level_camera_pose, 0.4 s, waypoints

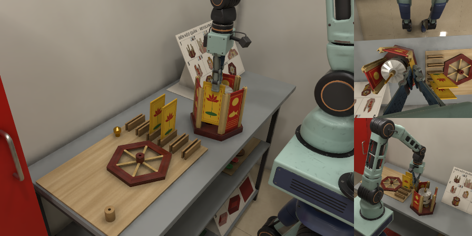R 148 472 922, 1 100 -1, -40 0 -91, 4. Base. Camera 1501, 2 55 84, 100 -4 0
R537618481501600499460500409004 B500500500

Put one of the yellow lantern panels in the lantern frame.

R537626481501600500460500409000
